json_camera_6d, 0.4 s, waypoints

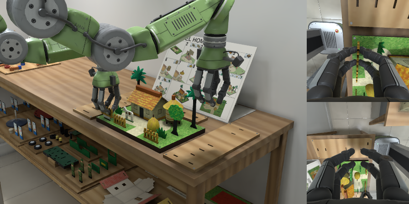R 160 -9 1002, 0 94 35, -73 24 -64, 13, tips 19 -14 147, 18 14 146, -18 14 146, -18 -14 147. L -169 26 1306, -1 94 35, 72 -24 66, 0, tips 18 7 146, 18 -7 146, -18 -8 145, -18 7 146. Base. Camera 535, 0 -93 -35
{"right": {"position": [0.160, -0.009, 1.002], "rotation": [0.689, 0.258, -0.678, -0.725, 0.242, -0.645], "gripper": 0.013, "thumb": [0.019, -0.014, 0.147], "index": [0.018, 0.014, 0.146], "middle": [-0.018, 0.014, 0.146], "ring": [-0.018, -0.014, 0.147]}, "left": {"position": [-0.169, 0.026, 1.306], "rotation": [-0.697, -0.256, 0.669, 0.717, -0.236, 0.656], "gripper": 0.000, "thumb": [0.018, 0.007, 0.146], "index": [0.018, -0.007, 0.146], "middle": [-0.018, -0.008, 0.145], "ring": [-0.018, 0.007, 0.146]}, "base": [0.000, 0.000, 0.000]}

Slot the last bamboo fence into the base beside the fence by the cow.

{"right": {"position": [0.160, -0.009, 1.002], "rotation": [0.689, 0.258, -0.678, -0.725, 0.241, -0.645], "gripper": 0.013, "thumb": [0.019, -0.014, 0.147], "index": [0.018, 0.014, 0.146], "middle": [-0.018, 0.014, 0.146], "ring": [-0.018, -0.014, 0.147]}, "left": {"position": [-0.169, 0.033, 1.309], "rotation": [-0.700, -0.255, 0.667, 0.715, -0.237, 0.658], "gripper": 0.000, "thumb": [0.018, -0.016, 0.131], "index": [0.018, 0.028, 0.121], "middle": [-0.018, 0.026, 0.122], "ring": [-0.018, -0.027, 0.123]}, "base": [0.000, 0.000, 0.000]}
